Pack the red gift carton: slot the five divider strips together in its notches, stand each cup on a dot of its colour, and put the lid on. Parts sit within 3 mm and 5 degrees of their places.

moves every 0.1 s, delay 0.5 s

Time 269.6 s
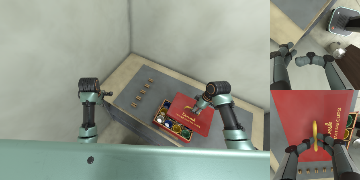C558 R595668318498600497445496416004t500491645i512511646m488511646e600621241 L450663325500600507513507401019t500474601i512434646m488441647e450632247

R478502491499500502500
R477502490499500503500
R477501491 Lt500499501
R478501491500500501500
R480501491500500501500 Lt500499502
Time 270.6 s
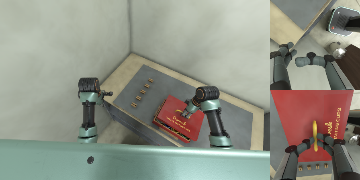C558 R578671312494600497446494416004t500491645i512511646m488511646e586628236 L450663325500600507513507401019t500474599i512434646m488441647e450632247

R496505497502500496500
R497505497502500496500
R498506498501500497500
R499509499500500498500 Lt500500501
R500509500
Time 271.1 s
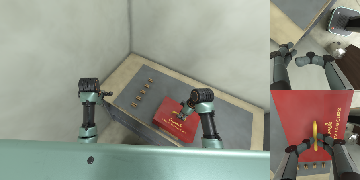C558 R572672310494600497446494416004t500491645i512511646m488511646e579630234 L450663325500600507513507401019t500474599i512434646m488441647e450632247

R500509500 Lt500499501
R500508499 Lt500499501
R500507498 Lt500499502
R500504499 Lt500500501
Lt500501498
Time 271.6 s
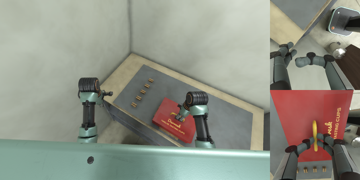C558 R572676310500600499446499416004t500491645i512511646m488511646e572631232 L450663326500600507513507401020t500474599i512434646m488441647e450632247

R500503499
hold
hold
R500499500
hold
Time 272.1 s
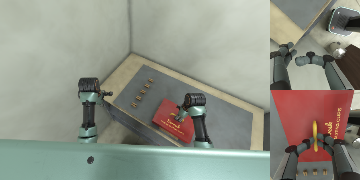C558 R572679310500600499446499416004t500491645i512511646m488511646e572631232 L450663326500600507513507401019t500473601i512434646m488441647e450632247

Lt500500501
R500500499
R500499499 Lt500499501
Lt500499502
hold
hold
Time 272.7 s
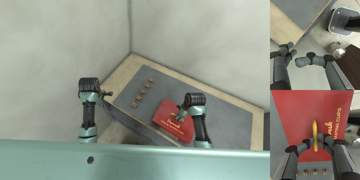C558 R572679310500600499446499416004t500491645i512511646m488511646e572631232 L450663326500600507513507401020t500474598i512434646m488441647e450632247

Lt500501498
Rt500510495i500491496m500490496
Rt500501500i500499500m500499500
Rt500499500i500501500m500501500
Rt500498500i500503500m500503500
Rt500497500i500504500m500504500
Rt500491500i500508500m500508500
Rt500488500i500508500m500509500 Lt500499501
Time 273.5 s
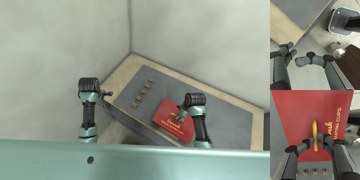C558 R572679310500600499446499416005t500490645i512512646m488512646e572631232 L450663326500600507513507401020t500474599i512434646m488441647e450632247

Rt500491500
Ri500504500 Lt500499502
Rm500501500 Lt500499502
R499495499 Lt500500501
R499488498 Lt500501498
R500478498
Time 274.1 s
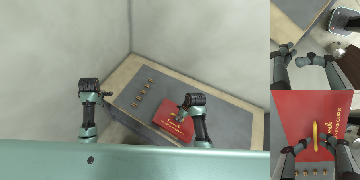C558 R572679310500600499446499416025t500479645i512520646m488521647e572631232 L450663325500600507513507401019t500474599i512434646m488441647e450632247

R503469499 Lt500501498
R511467499
R521470499
R530479498
R536489497 Lt500500501
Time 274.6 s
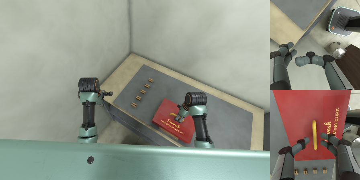C558 R572676309500600499446499416030t500476645i512523646m488523647e572631232 L450663325500600507513507401019t500474600i512434646m488441647e450632247

R537495497
R538498497 Lt500499501
R533499498 Lt500499501
R524499498 Lt500499502
R513499498 Lt500500501
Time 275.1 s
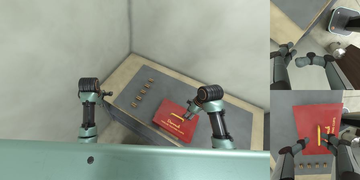C558 R580662309500600499446499416030t500476645i512523646m488523647e589627234 L450663325500600507513507401020t500474598i512434646m488441647e450632247

R504498499 Lt500501498
hold
R499499499
hold
hold
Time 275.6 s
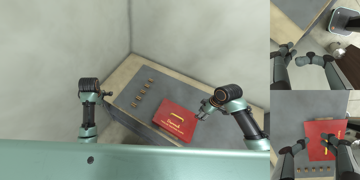C558 R598662308500600499446499416030t500476645i512523646m488523647e613611232 L450663325500600507513507401019t500474601i512434646m488441647e449632247

hold
Lt500500501
hold
Lt500499501
Lt500499502
hold
hold
Lt500501498
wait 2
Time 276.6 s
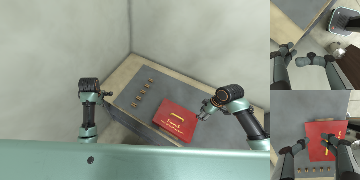C558 R599661308500600499446499416030t500476645i512523646m488523647e615609232 L450663325500600507513507401020t500474599i512434646m488441647e450632247

hold
hold
hold
hold
Lt500499501
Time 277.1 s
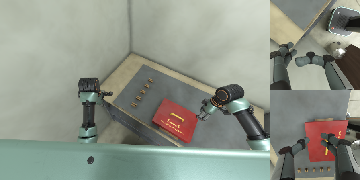C558 R599661308500600499446499416030t500476645i512523646m488523647e615609232 L450663325500600507513507401019t500474600i512434646m488441647e450632247

hold
Lt500499502
Lt500499502
Lt500500501
Lt500501498
hold
Lt500501498
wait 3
Lt500500501
hold
Lt500499501
Lt500499501
done
